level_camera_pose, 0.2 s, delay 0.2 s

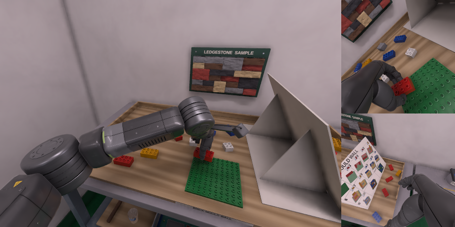R 594 34 162, -46 89 0, 39 21 90, 96, tips 15 -12 123, 21 106 124, 4 106 125, -13 107 122, -28 104 102. L 112 364 388, 0 100 0, -41 0 -91, 27, tips 15 -25 124, 24 -66 126, 6 -67 125, -9 -40 58, -21 -40 53. Base. Camera 429, 0 48 88, 100 1 0
R649508291454589500539521590096t500500500i500500500m500500500r500500500l500500500 L528591347500600500459500409027t500500500i500500500m500500500r500500500l500500500 B500500500

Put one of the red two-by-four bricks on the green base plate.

R648508291 L530593346500600500467500406012t502485496i499509498m499506498r499499498l500499499
